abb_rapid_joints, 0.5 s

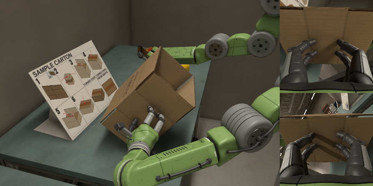R joints 22 7 56 16 143 -144 93, 529 -126 190, 2 100 0, 66 -1 -75, 53, tips 18 -34 147, 18 35 147, -18 34 146, -18 -34 146. L joints 25 9 41 32 152 -155 106, 512 151 173, -1 -100 -1, -67 0 75, 52, tips 19 34 147, 18 -34 147, -18 -34 147, -18 34 147. Torso joints 671. Base. Camera 431 861 651, 13 -87 -47, -99 -14 -1
T_ROB_R: MoveAbsJ [22.1,6.9,55.7,16.3,142.8,-143.9,93.3], vmax, fine, tool0;
T_ROB_R: g_MoveTo 53.0;
T_ROB_R: Set_thumb [18.1,-34.4,146.8];
T_ROB_R: Set_index [18.4,34.5,146.9];
T_ROB_R: Set_middle [-18.4,34.4,146.3];
T_ROB_R: Set_ring [-18.4,-33.5,146.4];
T_ROB_L: MoveAbsJ [25.3,9.3,41.3,31.8,152.1,-155.2,105.8], vmax, fine, tool0;
T_ROB_L: g_MoveTo 52.2;
T_ROB_L: Set_thumb [18.9,34.1,147.0];
T_ROB_L: Set_index [18.4,-34.1,146.9];
T_ROB_L: Set_middle [-18.4,-34.5,146.9];
T_ROB_L: Set_ring [-18.4,33.9,146.6];
Set_torso [671.2];
Set_base [0.0,0.0,0.0];

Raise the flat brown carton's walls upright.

T_ROB_R: MoveAbsJ [21.2,11.4,48.1,16.2,140.2,-142.3,120.2], vmax, fine, tool0;
T_ROB_R: g_MoveTo 55.0;
T_ROB_R: Set_thumb [18.5,-34.9,146.8];
T_ROB_R: Set_index [18.4,36.3,147.7];
T_ROB_R: Set_middle [-18.4,34.4,147.2];
T_ROB_R: Set_ring [-18.4,-36.4,147.4];
T_ROB_L: MoveAbsJ [24.8,8.9,45.7,23.0,148.8,-153.0,130.4], vmax, fine, tool0;
T_ROB_L: g_MoveTo 55.6;
T_ROB_L: Set_thumb [18.9,35.7,147.0];
T_ROB_L: Set_index [18.4,-36.0,147.7];
T_ROB_L: Set_middle [-18.4,-35.0,147.5];
T_ROB_L: Set_ring [-18.4,34.2,146.7];
Set_torso [668.2];
Set_base [0.0,0.1,0.0];
